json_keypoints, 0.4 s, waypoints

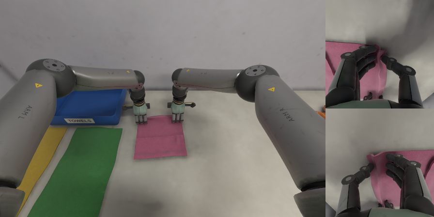R 638 -82 21, 4 1 -100, -100 -6 -4, 26, tips 0 -23 145, 23 22 146, 0 22 146, -23 22 146. L 628 123 19, 4 0 -100, 100 6 4, 12, tips 0 13 141, 23 -17 145, 0 -17 145, -23 -17 145. Base. Head 0 48. Camera 133 0 664, 67 0 -74, 0 -100 0
{"right": {"points": [633.1, -83.3, 140.4, 661.4, -80.7, 21.6, 615.1, -83.7, 19.5], "thumb": [0.0, -22.6, 145.0], "index": [23.0, 22.2, 146.1], "middle": [0.0, 21.6, 146.4], "ring": [-23.0, 21.9, 146.3]}, "left": {"points": [623.1, 122.6, 138.8, 643.6, 123.9, 19.5, 611.7, 121.9, 18.2], "thumb": [0.0, 12.8, 141.4], "index": [23.0, -16.8, 144.8], "middle": [0.0, -16.9, 144.8], "ring": [-23.0, -16.6, 145.0]}, "base": [0.0, 0.0, 0.000], "head": [-0.002, 0.837]}

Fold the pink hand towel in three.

{"right": {"points": [628.8, -84.3, 136.1, 650.5, -82.0, 16.9, 616.9, -84.2, 15.5], "thumb": [0.0, -15.0, 145.0], "index": [23.0, 17.0, 147.0], "middle": [0.0, 14.9, 147.2], "ring": [-23.0, 15.3, 147.1]}, "left": {"points": [618.2, 122.4, 136.8, 633.1, 123.5, 17.3, 613.1, 122.2, 16.5], "thumb": [0.0, 7.8, 140.4], "index": [23.0, -11.7, 144.7], "middle": [0.0, -11.8, 144.9], "ring": [-23.0, -10.6, 144.9]}, "base": [-0.5, 0.0, 0.000], "head": [-0.002, 0.843]}
